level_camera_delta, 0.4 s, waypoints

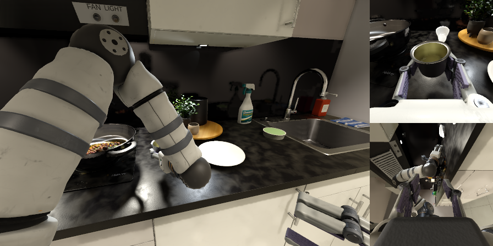R 176 216 148, -74 0 67, 0 100 0, 54. L -81 271 456, -45 27 85, 89 5 45, 57. Camera 345, 0 34 94, 100 0 0

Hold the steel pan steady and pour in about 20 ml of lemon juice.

R500500500500500500500 L500486504500501499491
